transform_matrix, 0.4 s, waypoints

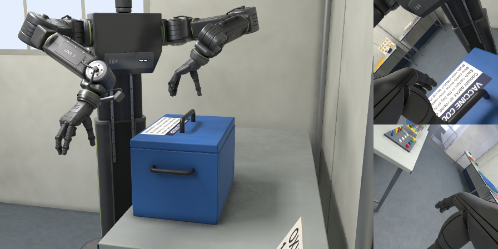R 645 -263 276, 0 -3 -100, 55 -83 2, 81, tips 13 -10 103, 20 89 104, 6 89 105, -8 33 56, -18 32 50. L 439 118 367, 4 2 -100, 63 77 4, 77, tips 12 6 105, 18 -84 106, 3 -84 105, -11 -83 102, -23 -82 89. Base. Camera 1724 -362 580, -91 34 -23, 35 94 0
right matrix: 0.833 0.553 0.001 0.645 0.553 -0.833 -0.027 -0.263 -0.014 0.023 -1.000 0.276; gripper: 0.081; thumb: 0.013 -0.010 0.103; index: 0.020 0.089 0.104; middle: 0.006 0.089 0.105; ring: -0.008 0.033 0.056; little: -0.018 0.032 0.050
left matrix: -0.772 0.635 0.039 0.439 0.635 0.772 0.018 0.118 -0.019 0.039 -0.999 0.367; gripper: 0.077; thumb: 0.012 0.006 0.105; index: 0.018 -0.084 0.106; middle: 0.003 -0.084 0.105; ring: -0.011 -0.083 0.102; little: -0.023 -0.082 0.089
base: 0.000 0.000 0.000

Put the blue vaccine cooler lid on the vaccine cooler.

right matrix: 0.833 0.553 0.003 0.645 0.553 -0.833 -0.029 -0.263 -0.014 0.025 -1.000 0.276; index: 0.019 0.089 0.104; middle: 0.005 0.089 0.105; ring: -0.009 0.033 0.056
left matrix: -0.772 0.635 0.034 0.366 0.636 0.772 0.018 0.119 -0.014 0.035 -0.999 0.429; gripper: 0.081; thumb: 0.012 0.010 0.104; index: 0.018 -0.089 0.104; middle: 0.003 -0.090 0.105; ring: -0.011 -0.090 0.102; little: -0.024 -0.088 0.085
